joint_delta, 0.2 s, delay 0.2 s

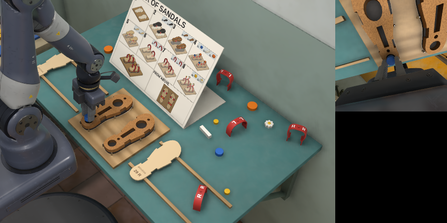R joints -2 22 128 2 39 1, 276 12 59, -15 1 -99, 0 -100 -1, 22. Torso joints 481. Base. Camera -179 -897 1176, 44 50 -75, 76 -65 0

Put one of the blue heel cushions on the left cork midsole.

R497510510498463505494 B500500500
